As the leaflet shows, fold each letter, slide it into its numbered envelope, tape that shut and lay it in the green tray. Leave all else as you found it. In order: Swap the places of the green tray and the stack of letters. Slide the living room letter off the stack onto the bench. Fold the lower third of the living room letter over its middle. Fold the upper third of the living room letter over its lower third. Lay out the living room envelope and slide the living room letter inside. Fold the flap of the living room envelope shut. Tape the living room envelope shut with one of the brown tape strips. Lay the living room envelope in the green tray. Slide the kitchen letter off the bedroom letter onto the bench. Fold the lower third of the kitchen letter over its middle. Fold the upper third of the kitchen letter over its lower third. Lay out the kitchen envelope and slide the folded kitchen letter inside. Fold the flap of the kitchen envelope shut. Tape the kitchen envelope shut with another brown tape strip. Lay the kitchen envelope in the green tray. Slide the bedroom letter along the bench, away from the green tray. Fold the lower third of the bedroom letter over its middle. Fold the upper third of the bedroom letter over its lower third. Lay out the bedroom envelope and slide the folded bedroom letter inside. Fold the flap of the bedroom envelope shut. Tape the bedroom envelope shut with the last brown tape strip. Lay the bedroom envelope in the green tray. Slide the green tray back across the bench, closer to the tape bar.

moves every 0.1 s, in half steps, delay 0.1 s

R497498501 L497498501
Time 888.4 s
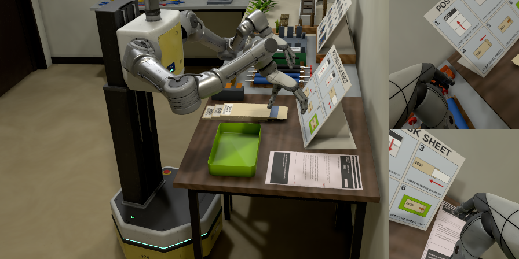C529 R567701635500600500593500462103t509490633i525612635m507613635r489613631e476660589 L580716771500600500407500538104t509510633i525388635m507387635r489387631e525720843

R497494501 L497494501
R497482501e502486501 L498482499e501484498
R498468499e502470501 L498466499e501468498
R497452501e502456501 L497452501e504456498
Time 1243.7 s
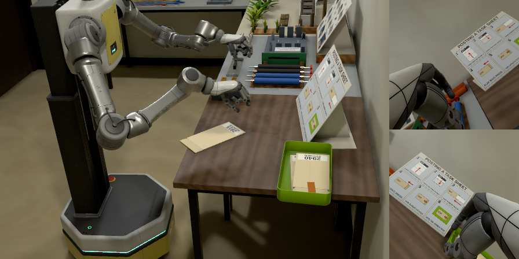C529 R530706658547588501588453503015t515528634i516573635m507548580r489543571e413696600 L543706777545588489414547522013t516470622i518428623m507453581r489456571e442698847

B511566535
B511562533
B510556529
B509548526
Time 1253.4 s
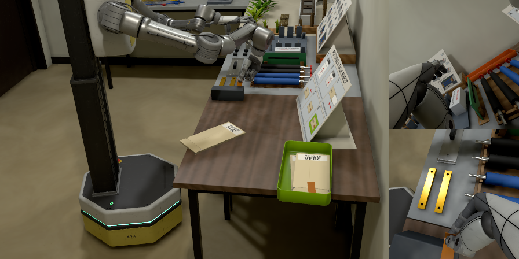C529 R536731769441567455523567571000t517540633i519552633m507549568r489546561e498668714 L544706848547588496412547508104t506539615i525358612m507358612r489357608e432698905

R501438510t500504499i500499500m500500501
R501428510t500504499i500499500r500500501
R502426508t500503499m500499502
R501444506t500503499
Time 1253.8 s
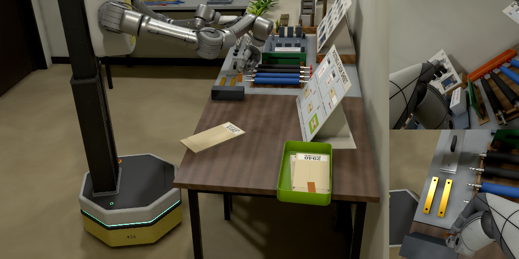C529 R537720771441568455523567571000t517540634i518554634m507549569r489546561e500663714 L544706848547588496412547508104t506539615i525358612m507358612r489357608e431698905

R499474502t500504499i501497499
Rt500503499
Rt500504499
Rt500504499r500499501
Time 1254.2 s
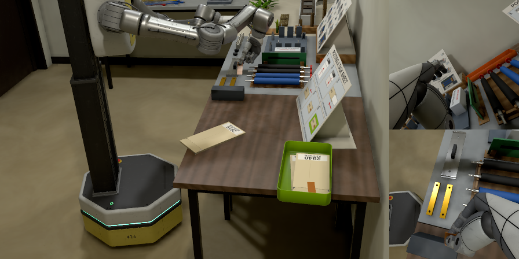C529 R537712772441568455523567571000t517540634i519554634m507548570r489546561e501659714 L544706848547588496412547508104t506539615i525358612m507358612r489357608e431698905

Rt500504499i500497499m500500501 B499499496
Rt500504499 B497496486
Rt500504499i500496499 B493493472
Rt500504499 B490489458
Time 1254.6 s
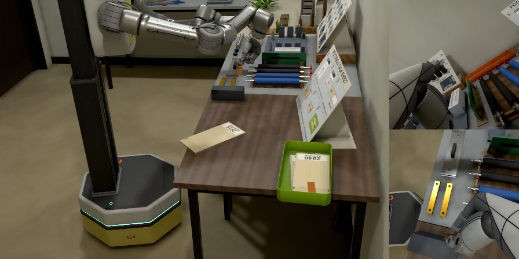C529 R537713770440567456524567570000t517540634i519554634m507548570r489545562e499659711 L545706846547588495412547509104t506539615i525358612m507358612r489357608e433698904

Rt500504499 B487486445
Rt500505499 B485483435
B483481429
B481480425
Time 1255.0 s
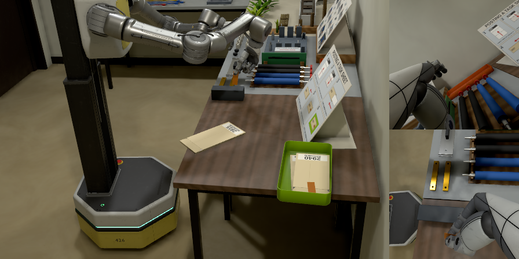C529 R529713740435567466534567566000t517540634i518553635m507548571r489545562e483659689 L548706814545588488414547522104t506539615i525358612m507358612r489357608e446698889

Rt500506498i501495498 B481480423
B481481424
B483482430
B485484438
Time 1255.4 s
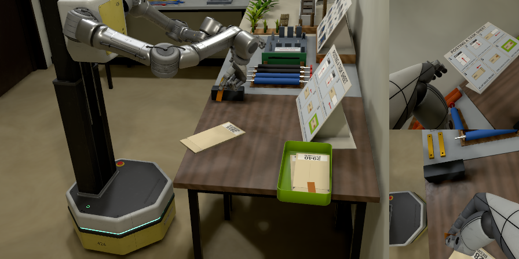C529 R512713706429567479546567558000t517540634i518553635m507548571r489545562e454659661 L545706775542588480420547538104t506539615i525358612m507358612r489357608e461698864

B488487449
Rt500506499 B491490462
Rt500506499 B495494476
Rt500506499 B498497490
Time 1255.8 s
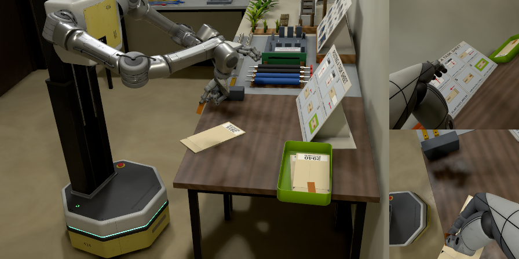C529 R492713679427568491556567550000t517540634i519553634m507548571r489545562e430659646 L536706741538588473428547551104t506539615i525358612m507358612r489357608e468698845

Rt500505498
Rt500505498
hold
hold
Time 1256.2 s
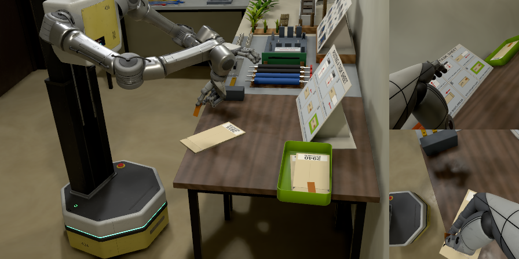C529 R489713674426567493557567548000t517540634i519553635m507548571r489545562e427659644 L535706735538588472429547553104t506539615i525358612m507358612r489357608e469698843

Rt500505498
Rt500505498
Rt500506499
Rt500506499
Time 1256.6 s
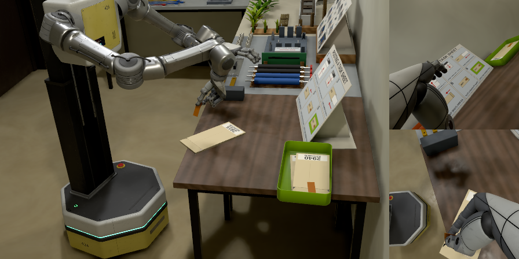C529 R489713675426567493557567548000t517540634i519553634m507548571r489545562e427659644 L534706735538588472429547553104t506539615i525358612m507358612r489357608e469698843

Rt500506499
Rt500505498
R496500500500488500500t500505498 L500506488495502508500
R494504498500468500500t500505498 L504522472483504523500
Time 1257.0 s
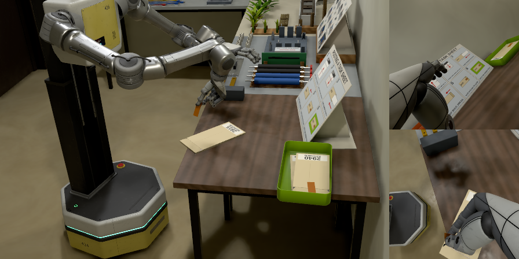C529 R489713675426567493557567548000t517540634i519553634m507548571r489545562e427659644 L535706736538588472429547553104t506539615i525358612m507358612r489357608e469698843

R494506498500452500500t500505498 L506534457476504534500
R494508498500446500500t500505499e523486527 L508540450473504539500
R493506496500444500500t500506499e520476520 L509540449471504541500
R490506496500444500500t500506499e518476516 L506540449470506540500
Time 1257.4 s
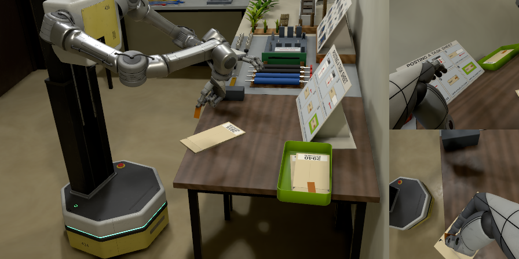C529 R488714674430567475543567560000t517540634i519553634m507548571r489545562e430658648 L535712729521590461423540549104t506539615i525358612m507358612r489357608e470700838

R489506495500444500500t500506498 L505540451471506538500
R489506495500442500500t500505498e511482509 L506540454474504538500
R489506495500442500500t500505498e507480504 L505526465481502526500
R489506495500444500500t500505498e503488502 L501510484491500511500
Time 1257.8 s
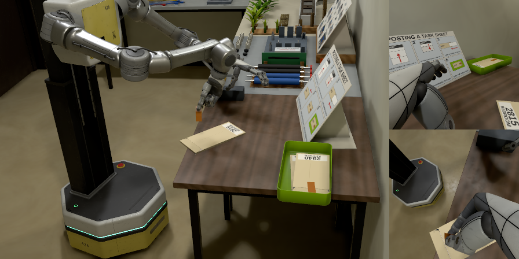C529 R487716672446567450516567573000t517540634i519553634m507548571r489545562e432654649 L536721718493582443415525546104t506539615i525358612m507358612r489357608e472701832

R487508494500446500500t500505498e498500499 L498500496496500502500
R485508493500444500500t500505499e497498493 L496498500
R486508491500444500500t500506499e493498489
R489506491500444500500t500506499
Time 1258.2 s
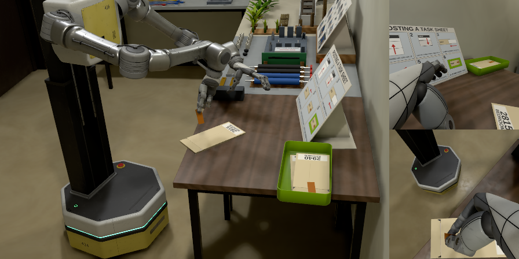C529 R486718670474567431481567572000t517540634i519553634m507548571r489545562e432652647 L536723714486577438413521545104t506539615i525358612m507358612r489357608e473701831

R488506492500444500500t500506498
R486508491500444500500t500505498
R486508489500446500500t500505498
R487508487500446500500t500505498
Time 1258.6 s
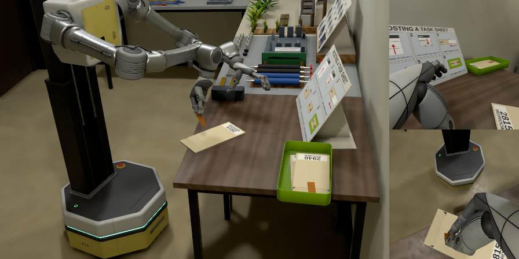C529 R486720668505567426454567558000t517540634i519553634m507548571r489545562e429651643 L537723714486577438413521545104t506539615i525358612m507358612r489357608e473701831

R487508487500444500500t500505499
R487508487499444502500t500505499
R489508488500444500500t500506499
R490508486500444500500t500506498
